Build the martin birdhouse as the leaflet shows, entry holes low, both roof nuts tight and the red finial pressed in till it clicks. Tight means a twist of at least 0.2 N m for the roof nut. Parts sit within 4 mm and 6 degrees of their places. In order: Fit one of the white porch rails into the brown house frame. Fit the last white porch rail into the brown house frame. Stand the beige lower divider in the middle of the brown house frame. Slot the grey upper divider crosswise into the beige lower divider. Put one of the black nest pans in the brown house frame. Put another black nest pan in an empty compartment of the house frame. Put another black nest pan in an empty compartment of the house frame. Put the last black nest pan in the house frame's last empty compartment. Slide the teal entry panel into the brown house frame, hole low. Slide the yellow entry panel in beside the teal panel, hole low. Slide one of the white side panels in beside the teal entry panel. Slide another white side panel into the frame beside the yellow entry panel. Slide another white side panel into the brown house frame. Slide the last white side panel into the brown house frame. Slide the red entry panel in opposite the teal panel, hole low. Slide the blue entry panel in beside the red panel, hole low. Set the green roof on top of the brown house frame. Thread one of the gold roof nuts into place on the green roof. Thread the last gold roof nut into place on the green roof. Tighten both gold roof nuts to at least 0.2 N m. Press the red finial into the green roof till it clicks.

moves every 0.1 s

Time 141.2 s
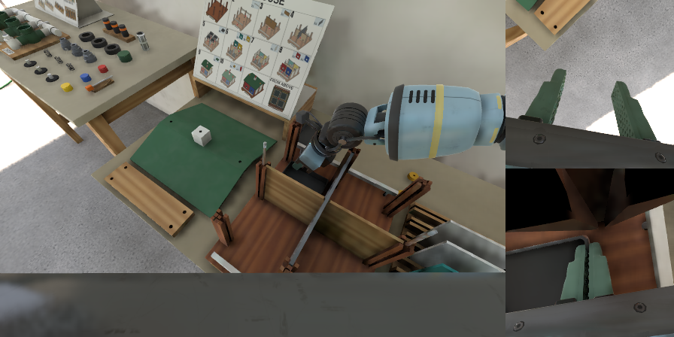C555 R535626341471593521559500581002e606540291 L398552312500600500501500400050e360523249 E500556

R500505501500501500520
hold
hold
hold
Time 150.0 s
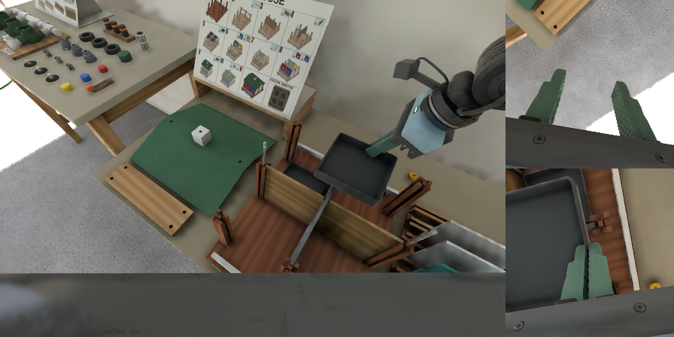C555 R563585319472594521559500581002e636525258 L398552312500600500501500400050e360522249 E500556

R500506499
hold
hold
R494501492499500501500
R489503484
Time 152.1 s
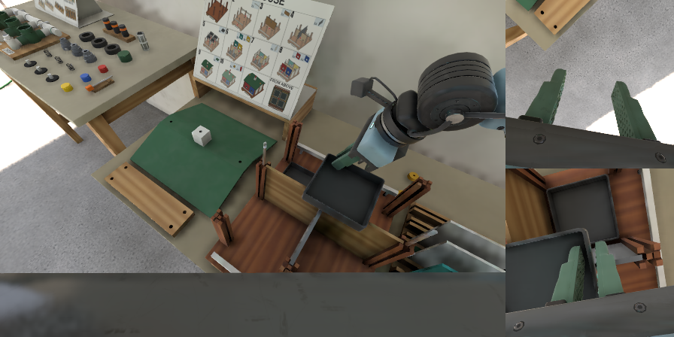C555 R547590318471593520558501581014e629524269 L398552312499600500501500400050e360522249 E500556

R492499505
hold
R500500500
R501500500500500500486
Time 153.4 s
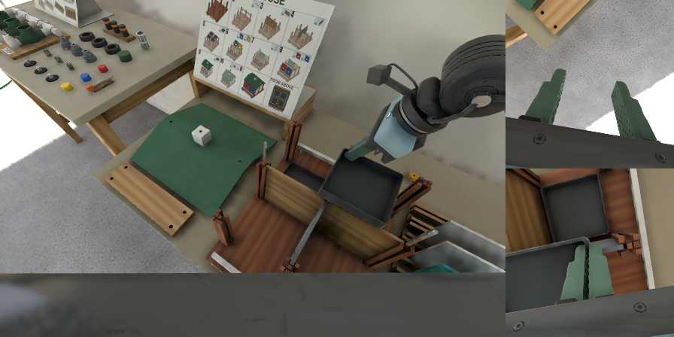C555 R554585318470593520558501581002e632524264 L398552312500600500501500400050e360522249 E500556

R529500500e514508479
R517500500e507503488
hold
hold
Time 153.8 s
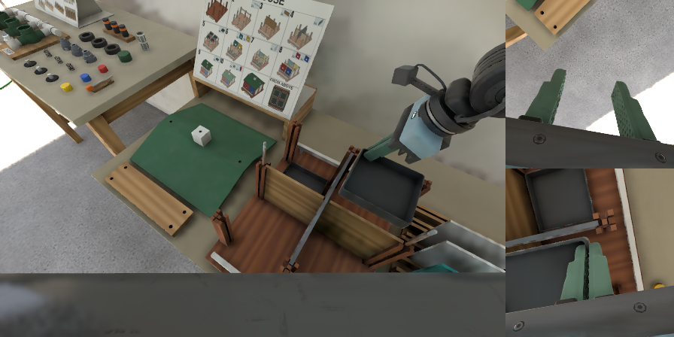C555 R562585318470593521559501581002e636525258 L398552312500600500501500400050e360522249 E500556

hold
R500505500
R500510501
R499517501
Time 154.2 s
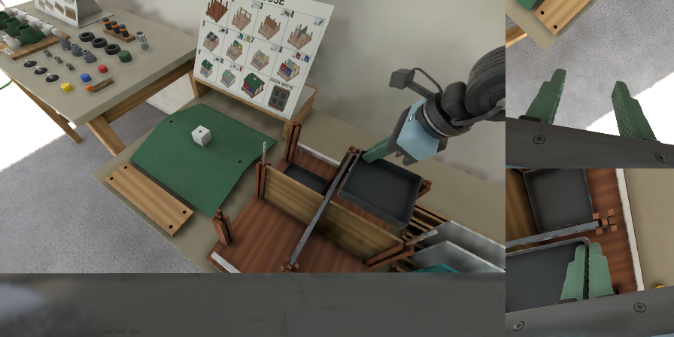C555 R562587318471593521559501581002e636526258 L398552312500600500501500400050e360522249 E500556

R499524500
R500532499
R500538499500499500500
R500541499e495512509
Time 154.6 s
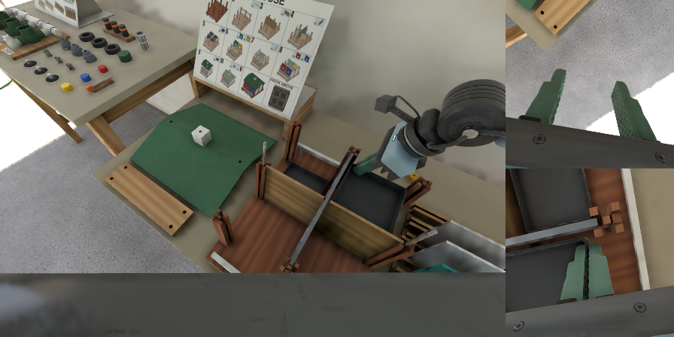C555 R562601318471593520559501581002e635531261 L398552312500600500501500400050e360522249 E500556

R500541500e495509510
R501539500e495512509
R502535499e496515507
R503527500
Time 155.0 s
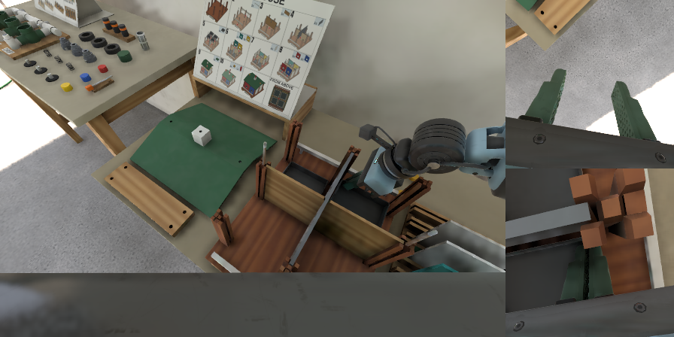C555 R562619319471593521558500581002e633536265 L398552312500600500501500400050e360522249 E500556

R505522499
R503510500
hold
hold
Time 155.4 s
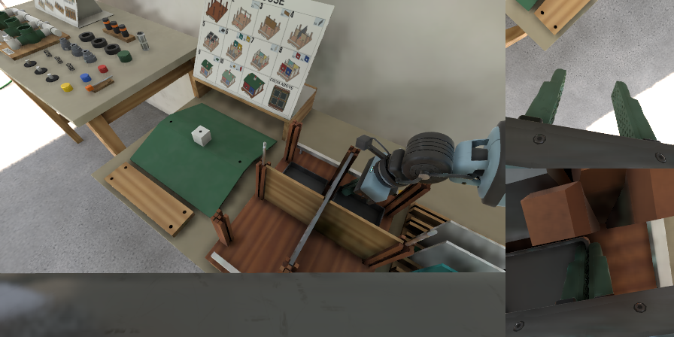C555 R564625319471593521559500581002e633539265 L398552312500600500501500400050e360522249 E500556

R501504502
R503509503500501500500
R502509502
R501506501500500500520
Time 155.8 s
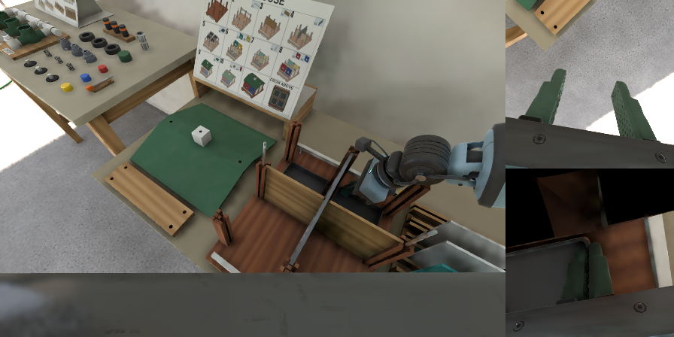C555 R564627320471593521559500581002e633540266 L398552312500600500501500400050e360522249 E500556

hold
hold
hold
R500498500
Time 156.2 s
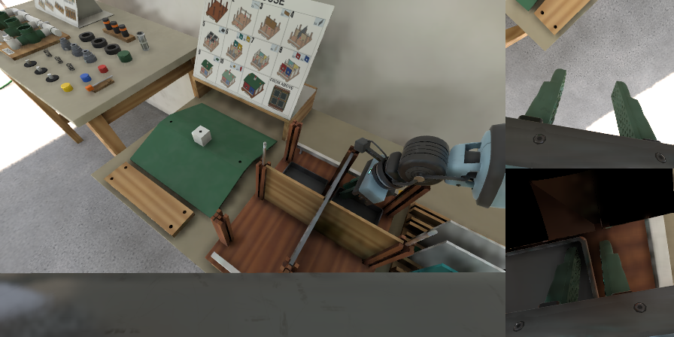C555 R565628320471593521559500581022e632540266 L398552312500600500501500400050e360522249 E500556

R500487500
R500474500
R500464501e505484492
R500457501500500500504
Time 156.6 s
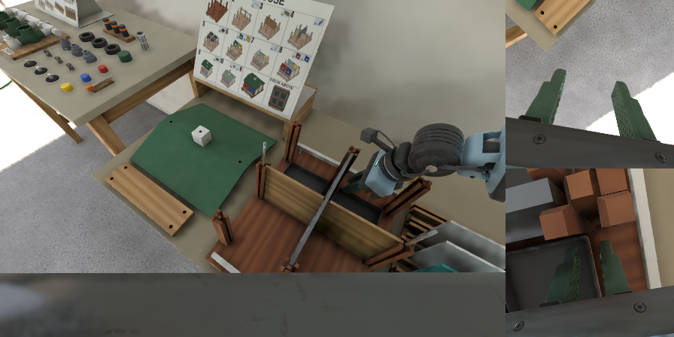C555 R565618320471593521559500581022e634536263 L398552312500600500501500400050e360522249 E500556

R500454500
R501453500
R500454500
R500456501e501484495
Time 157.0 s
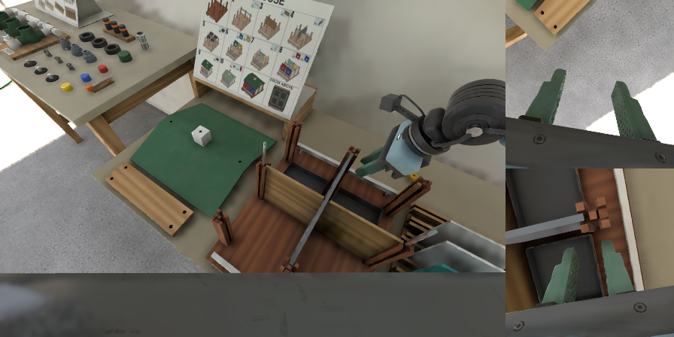C555 R565597320471593521559500581026e636530258 L398552312500600500501500400050e360522249 E500556

R500463501
R500471501
R500486500
R500495500
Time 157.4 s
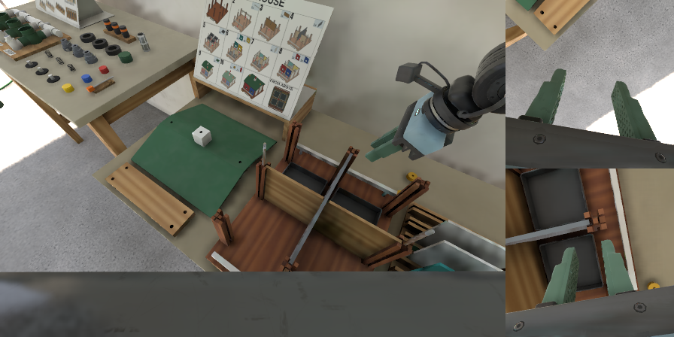C555 R565585320471593521559500581026e637527257 L398553312500600500501500400050e360523250 E500556

hold
hold
B500500499
B497501493
B491503482
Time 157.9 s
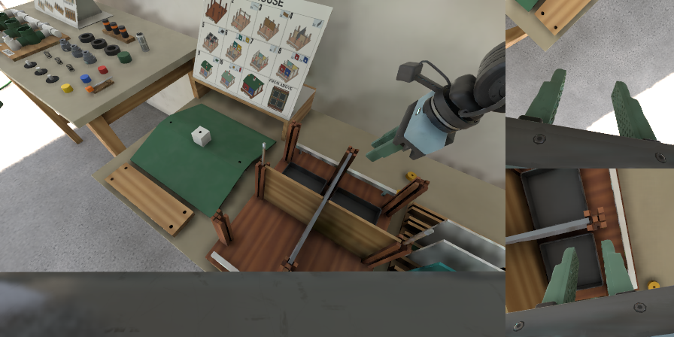C555 R565585320471593521559500581026e637527257 L398553312500600500501500400050e360523249 E500556

B485505468
B479508456
B475510446
B471512438
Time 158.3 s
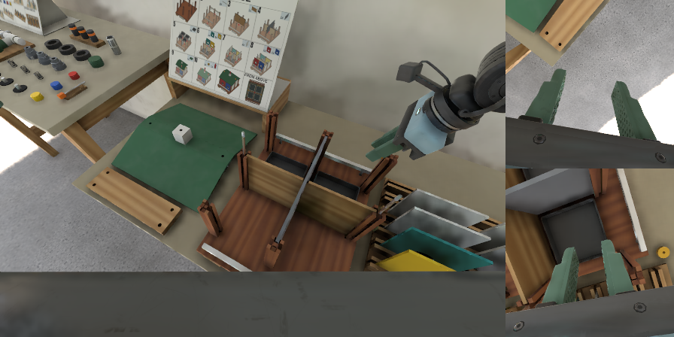C555 R565585320471593521559500581026e637527257 L398553312500600500501500400050e360523250 E500556

B468513432
B467514428
B466514426
B466514426
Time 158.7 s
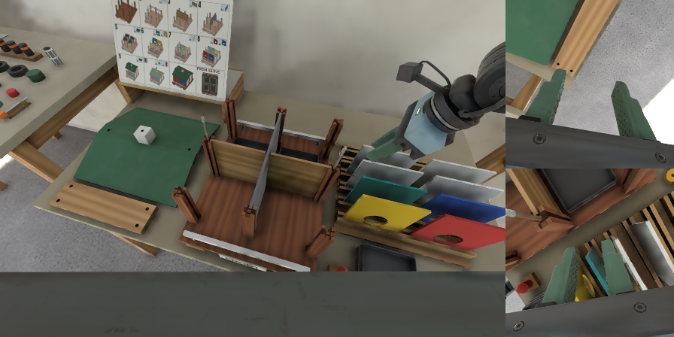C555 R565585320470593521559500581026e637527251 L398553312499600500501500400050e361523252 E500556

B468513430
B471512436
B474510443
B478508453
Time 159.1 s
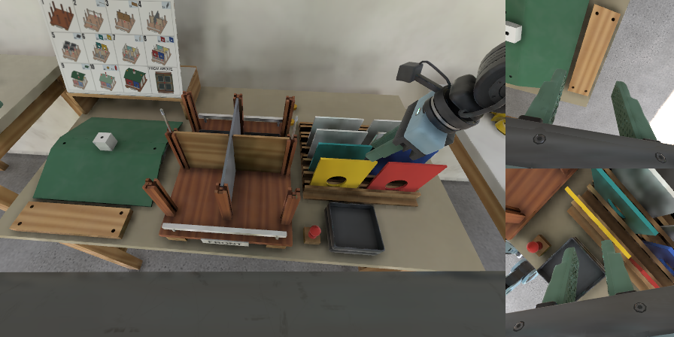C555 R565585320470593521559500581026e637527257 L398553312499600500501500400050e360523250 E500556

B483506464
B489504476
B495502489
hold
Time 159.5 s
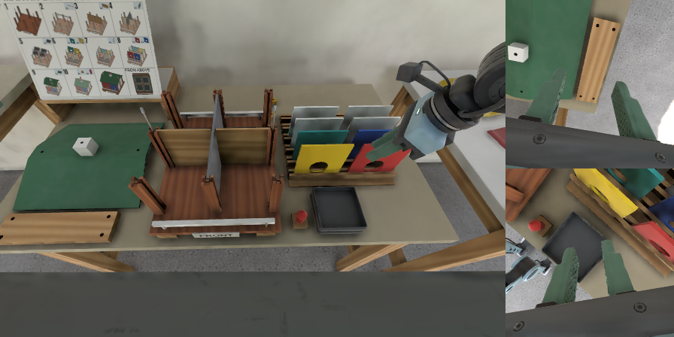C555 R565585320471593521559500581026e637527258 L398553312499600500501500400050e360523250 E500556

hold
hold
hold
R495505493500495500500
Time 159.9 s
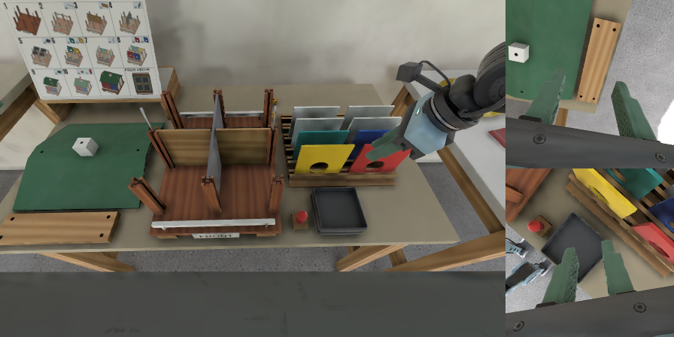C555 R565585320471593521559500581026e637527257 L398553312500600500501500400050e360523250 E500556

R491510486500490500500
R488514480500486500500
R486517477500483500500
R485518475500482501500
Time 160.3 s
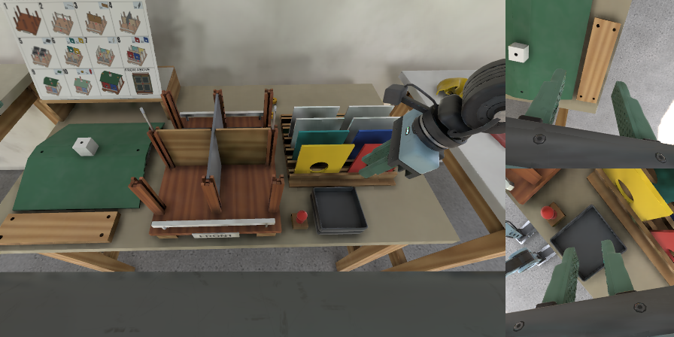C555 R559591312467593515541500591026e637529258 L398553312500600500501500400050e360523250 E500556

R485518475500482501500
R487516478500482500500
R489514482500482500500
R490514484499482500500e495501509
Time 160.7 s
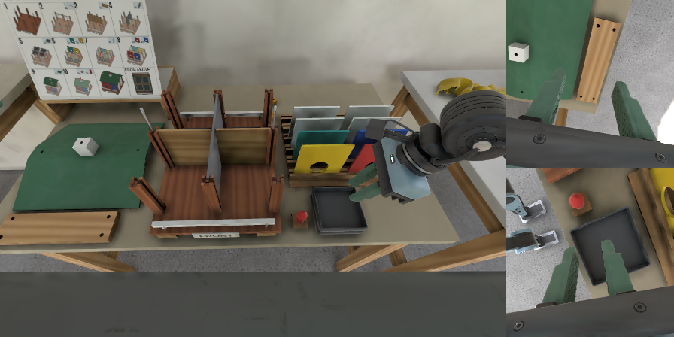C555 R554598303464593505514500599026e636532259 L398553312500600500501500400050e360523250 E500556

R491517485499483500500e496501509
R490527484500490501500e495508509
R490538484
R493537489
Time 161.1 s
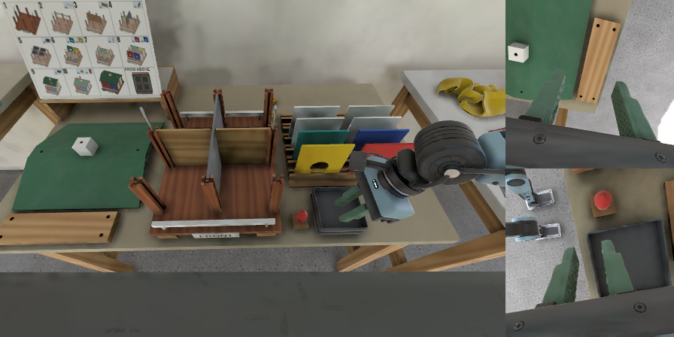C555 R549610296463593499499500600026e634535263 L398553312500600500501500400050e360523250 E500556

R497531494500500500500
R499517499
hold
hold
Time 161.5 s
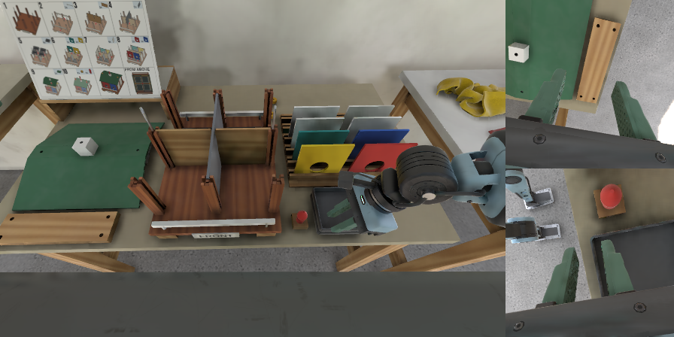C555 R548619294463593499499500600026e633539266 L398553312500600500501500400050e360523250 E500556

hold
hold
hold
R500500501
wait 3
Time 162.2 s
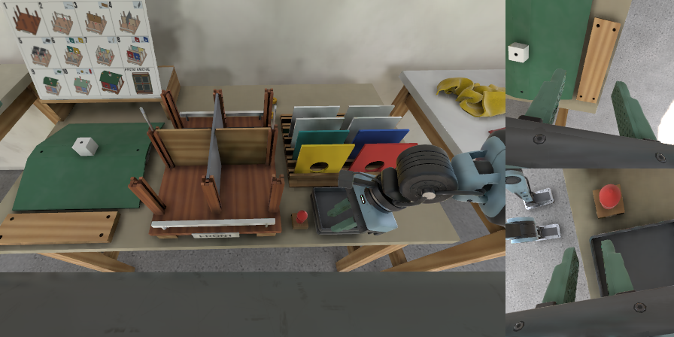C555 R548619295463593499499500600026e633539266 L398553312500600500501500400050e360523250 E500556

R501511500
R502521500499501500500
R501524499e497507505
R500522500e495508506
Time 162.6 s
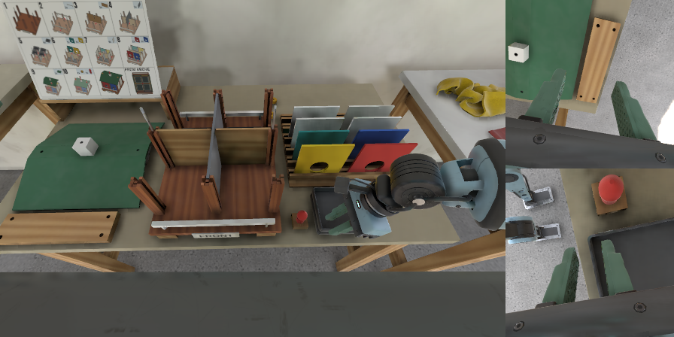C555 R549626295463593499500501600026e632542267 L398553312500600500501500400050e360523250 E500556

R500518500e497507504
R500513500e498505503
R500507500
hold
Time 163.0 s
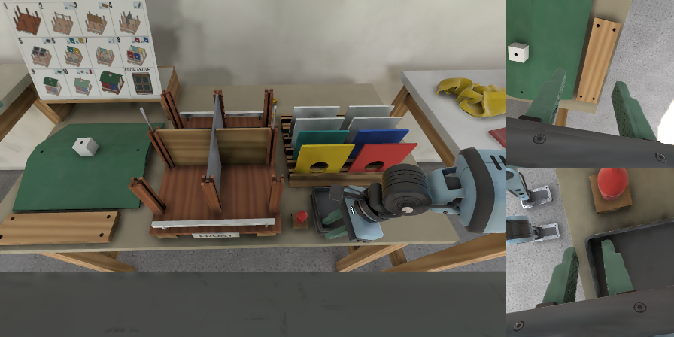C555 R549632295463593499500501600026e630544269 L398553312500600500501500400050e360523250 E500556

hold
R500500500500500501474
hold
hold
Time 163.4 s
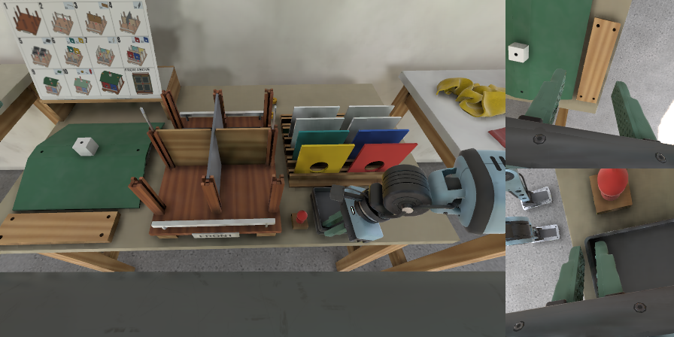C555 R549632295463593499500501600014e631545269 L398553312500600500501500400050e360523250 E500556

hold
R500497500
R500485500
R500472500
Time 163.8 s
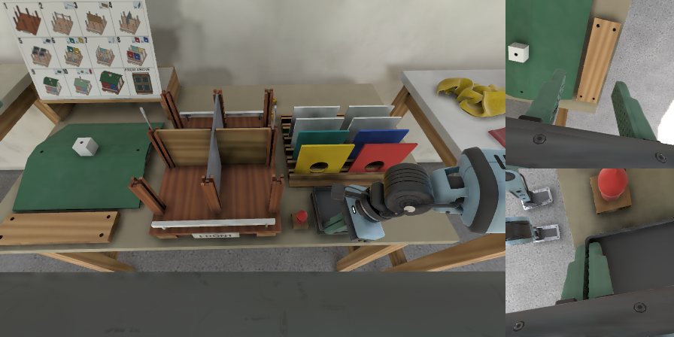C555 R549629295463593499500501600002e631544268 L398553312500600500501500400050e360523250 E500556

R500460500
R501453500500500499500e507479490
R501450501e505477491
R499449501e505478491
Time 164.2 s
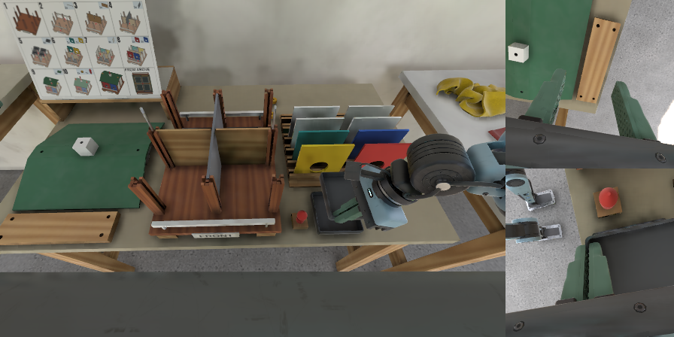C555 R549610295463593499500501600002e634535263 L398553312500600500501500400050e360523250 E500556

R492449502
R484453503
R471463505
R459475507e471479534
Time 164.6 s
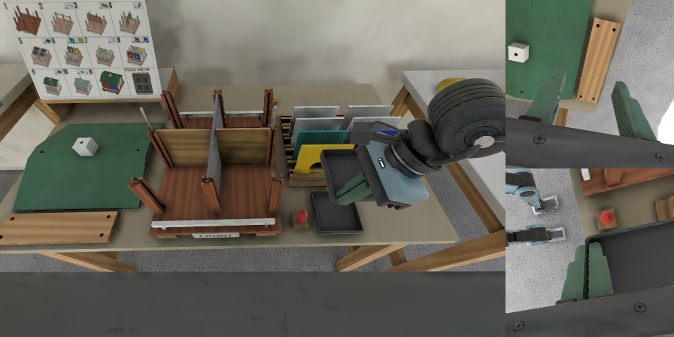C555 R542590296463593499500501600002e631527267 L398553312499600500501500400050e360523250 E500556

R451487509e462483541
R448496510e456486541
R449500509
R449499509
